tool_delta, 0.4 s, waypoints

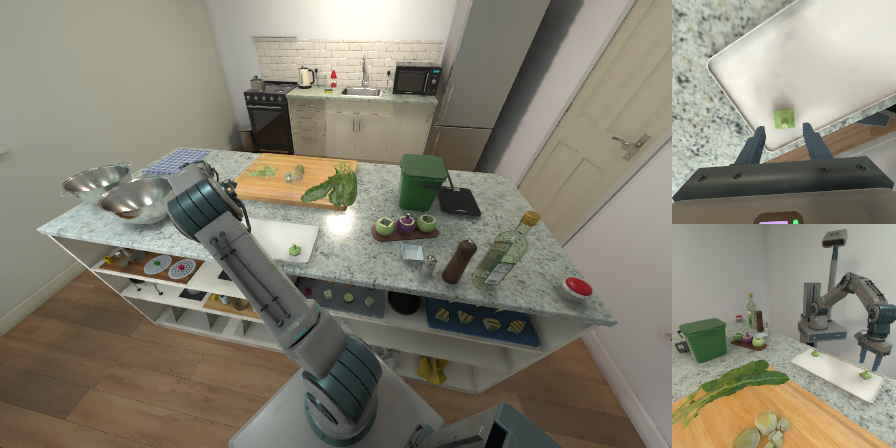R -414 563 606, 1 100 -1, 84 -2 -55, 53. Base. Head -45 42. Camera 638, 0 67 74, 100 0 0

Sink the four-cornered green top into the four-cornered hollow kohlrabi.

R499498504501500500500 B500500500
